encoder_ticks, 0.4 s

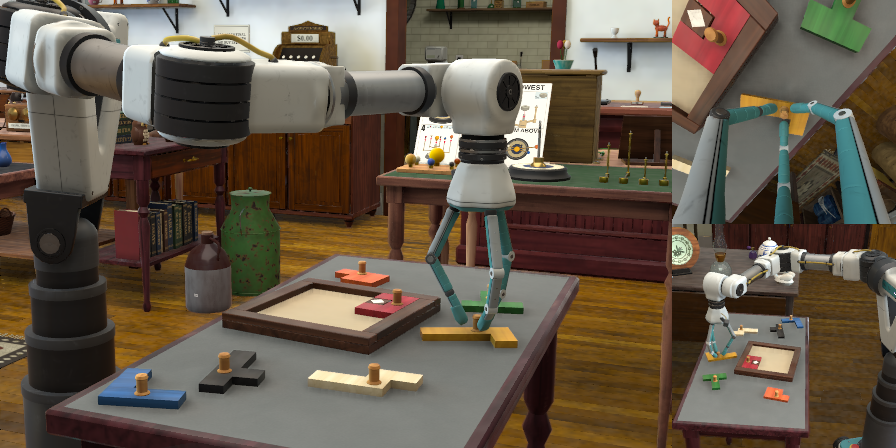R joints 85 47 -83 97 83 -90 63, 640 -262 828, 0 0 -100, 97 -24 0, 24, tips 0 -19 199, 16 9 200, -16 9 199. Torso joints 283. Base. Camera 530 -1402 1166, -6 98 -19, 100 7 0
3017,2586,1102,3151,2988,1023,2766,24,0,-19,199,16,9,200,-16,9,199,283,0,0,2048

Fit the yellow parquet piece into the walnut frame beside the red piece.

3016,2586,1101,3151,2987,1025,2766,14,0,-14,199,12,6,200,-12,7,199,283,0,0,2048
